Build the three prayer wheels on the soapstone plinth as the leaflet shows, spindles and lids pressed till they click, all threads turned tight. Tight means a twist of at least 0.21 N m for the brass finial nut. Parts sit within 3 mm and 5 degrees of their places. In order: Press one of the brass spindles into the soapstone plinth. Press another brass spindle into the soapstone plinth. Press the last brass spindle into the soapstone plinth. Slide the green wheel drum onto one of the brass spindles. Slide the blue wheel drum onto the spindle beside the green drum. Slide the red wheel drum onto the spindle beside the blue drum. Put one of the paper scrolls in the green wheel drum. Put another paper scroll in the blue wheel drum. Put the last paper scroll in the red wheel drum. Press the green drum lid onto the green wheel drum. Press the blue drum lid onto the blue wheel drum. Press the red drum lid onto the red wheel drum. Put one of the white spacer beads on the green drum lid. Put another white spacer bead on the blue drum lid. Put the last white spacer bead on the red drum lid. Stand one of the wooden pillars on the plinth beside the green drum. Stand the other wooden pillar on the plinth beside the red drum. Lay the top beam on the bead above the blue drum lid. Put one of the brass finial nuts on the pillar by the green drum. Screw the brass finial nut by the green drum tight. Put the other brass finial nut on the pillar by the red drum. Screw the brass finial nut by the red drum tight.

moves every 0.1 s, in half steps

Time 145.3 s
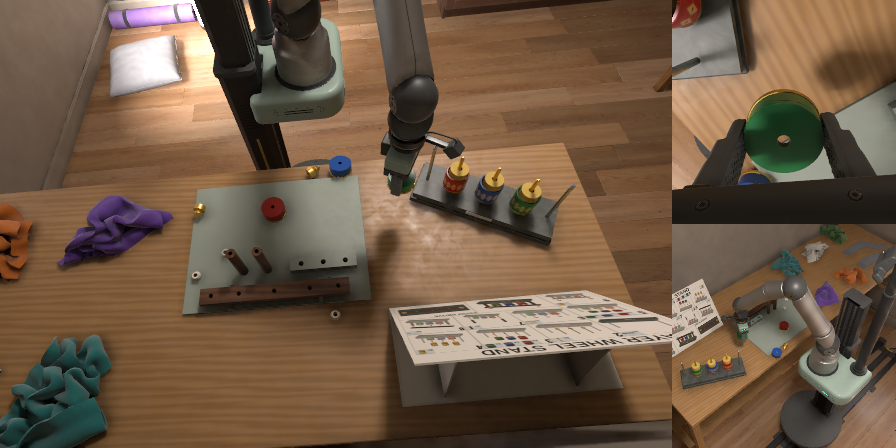C562 R527673368500600500459500409056e504556433

R606468497
R606468495
R606470495
R606472495
R608472497
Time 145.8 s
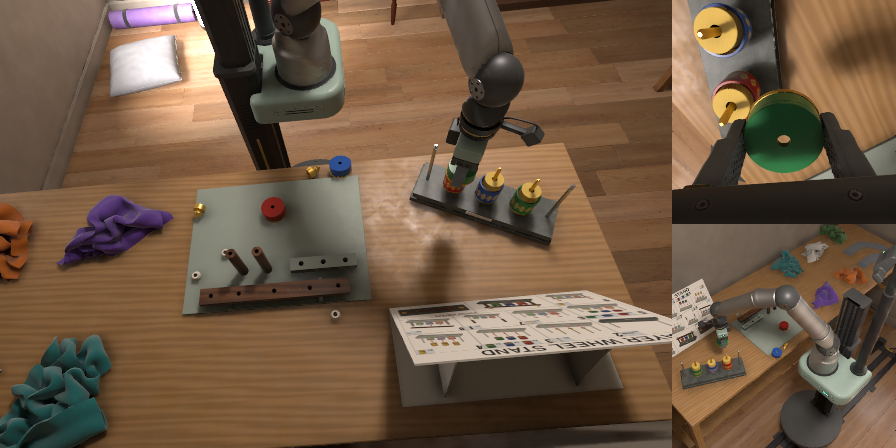C562 R556665366500600500459500409056e516561433

R608476497
R608482495
R608488495
R604504495
R590520497
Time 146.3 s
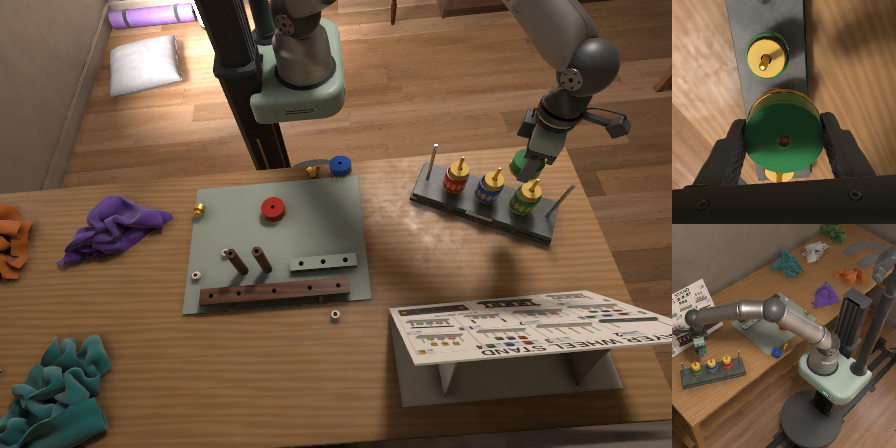C562 R586661364499600500459500409056e530574429

R556530498
R522530500
R504520498
hold
hold
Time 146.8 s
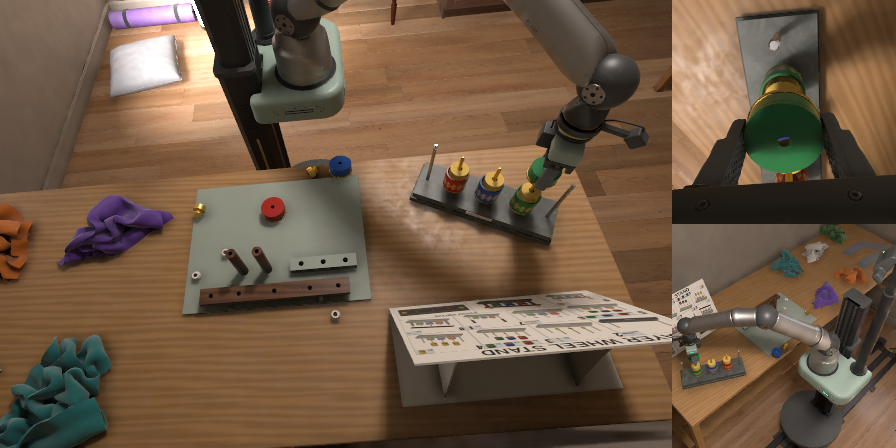C562 R594667364500600500459500409056e535580427

hold
R500512500
R500526500
R500536502
R500540502
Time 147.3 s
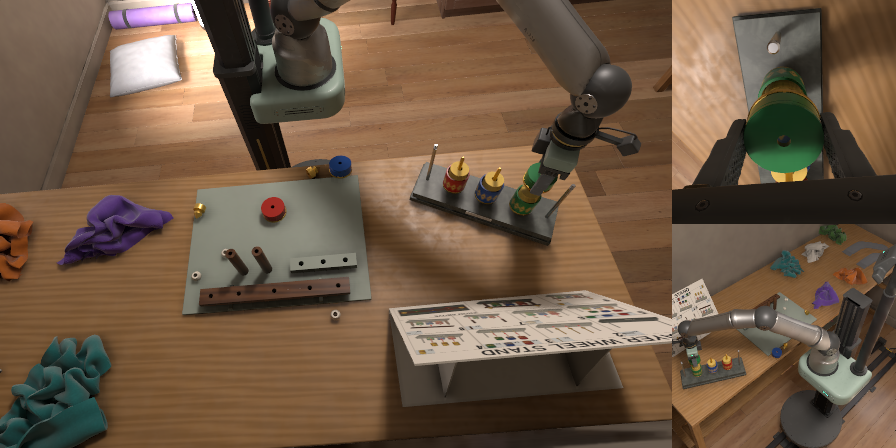C562 R594673364500600500459500409056e536582427

R500534500
R502526500500502498500
R500526500
R500532500500500500500
R500532500
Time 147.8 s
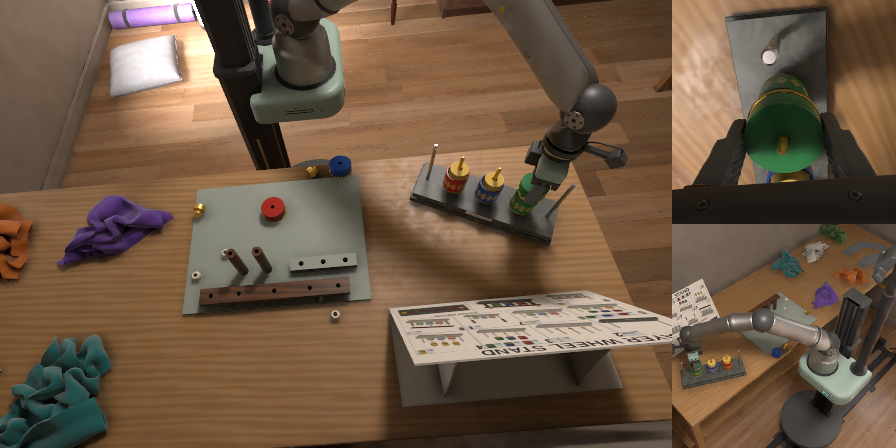C562 R594681364500600500459500409056e538585425

R500526500
R500522500
R500520500
R500518500
R500520500
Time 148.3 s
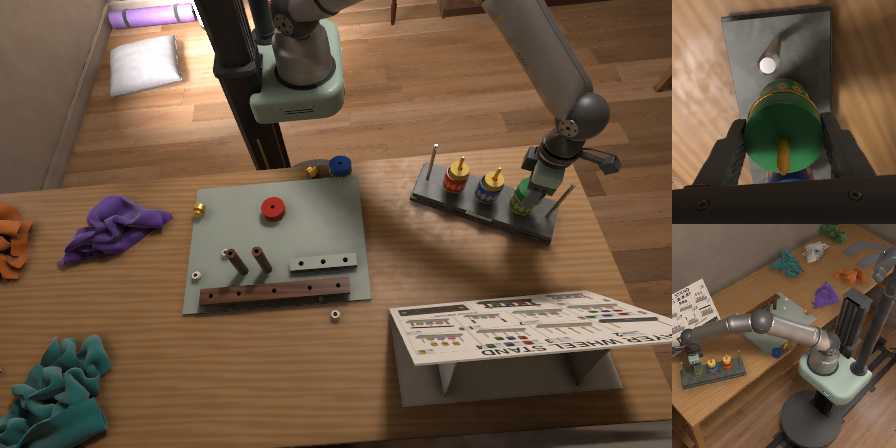C562 R594685364501600500459500409056e539587424

R500522500
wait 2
R500512500
R500504500500500500512
hold
R500502500
hold
